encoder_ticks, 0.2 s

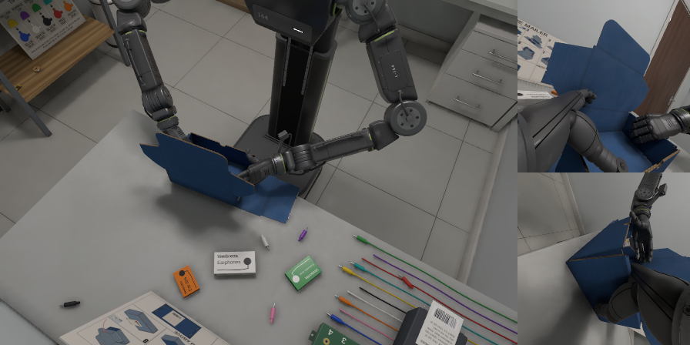R joints 77 41 -113 91 100 -11 -72, 548 -97 823, 55 7 -83, -10 99 2, 8, tips 10 30 103, 18 49 104, 4 51 104, -11 50 102, -23 52 91. L joints 36 50 -73 100 74 14 45, 500 69 884, 13 -93 -34, -97 -5 -24, 81, tips 19 32 88, 18 -110 90, 4 -110 91, -10 -111 88, -24 -99 75. Torso joints 736. Base. Camera 921 375 1740, -44 -23 -86, -51 86 3
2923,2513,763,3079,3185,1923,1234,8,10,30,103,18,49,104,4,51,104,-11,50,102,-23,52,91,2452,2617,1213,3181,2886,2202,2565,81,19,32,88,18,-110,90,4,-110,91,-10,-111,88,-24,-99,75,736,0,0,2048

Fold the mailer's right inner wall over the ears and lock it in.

2880,2511,791,3057,3201,1933,1176,0,14,39,101,18,47,104,4,51,104,-11,49,101,-23,52,91,2465,2612,1199,3168,2874,2211,2589,81,7,30,89,18,-110,90,4,-110,91,-10,-111,88,-28,-98,76,734,0,0,2048
